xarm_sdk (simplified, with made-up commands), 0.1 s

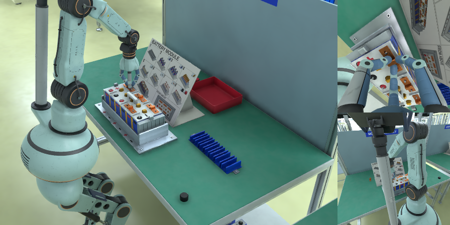R 288 81 142, -2 2 -100, 52 -86 -3, 12, tips 0 -14 146, 12 6 146, -12 7 146. Base. Camera -502 -1484 1153, 45 70 -56, 84 -54 0
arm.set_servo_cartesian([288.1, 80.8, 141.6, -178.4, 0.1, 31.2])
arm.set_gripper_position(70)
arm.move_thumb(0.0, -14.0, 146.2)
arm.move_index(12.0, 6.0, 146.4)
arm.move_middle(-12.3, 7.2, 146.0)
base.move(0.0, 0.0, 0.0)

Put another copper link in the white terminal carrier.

arm.set_servo_cartesian([288.2, 81.0, 141.7, -178.4, 0.1, 31.2])
arm.set_gripper_position(0)
arm.move_thumb(0.0, -10.4, 144.7)
arm.move_index(10.5, 4.9, 145.1)
arm.move_middle(-10.4, 4.5, 144.5)
